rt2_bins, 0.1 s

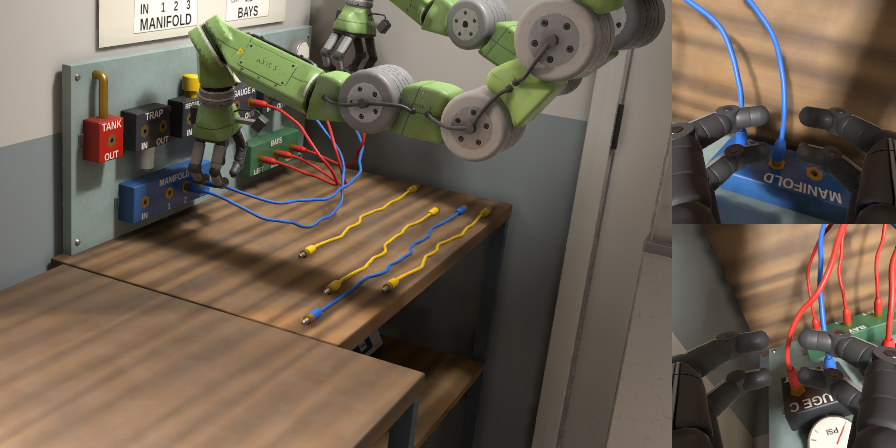R 657 -331 222, 5 8 -100, 27 96 9, 22, tips 18 -19 131, 18 19 131, -18 19 130, -18 -19 130. L 669 128 93, 4 -19 -98, -14 97 -19, 23, tips 18 19 131, 18 -20 130, -18 -20 131, -18 19 131. Base. Camera -218 1524 589, 40 -86 -32, -89 -45 9

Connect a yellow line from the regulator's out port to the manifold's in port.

0 113 130 127 126 123 100 210 128 128 128 128 128 128 128 128 128 128 128 128 117 127 130 131 128 147 209 128 128 128 128 128 128 128 128 128 128 128 128 128 128 128
